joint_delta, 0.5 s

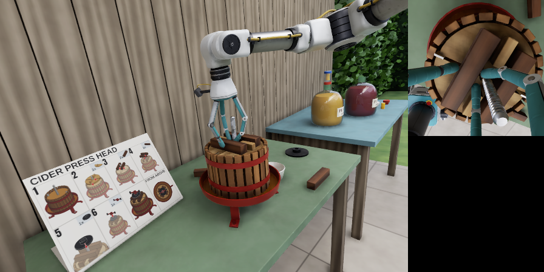R joints 65 48 -71 98 70 -95 159, 591 -299 247, -1 -8 -100, -37 -92 8, 32, tips 0 -37 199, 13 8 200, -13 8 200. Torso joints 478. Base. Camera 314 338 493, 49 -82 -30, -87 -47 -14

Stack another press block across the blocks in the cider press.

R543511513536542458458501t500499501i500500500m500499500
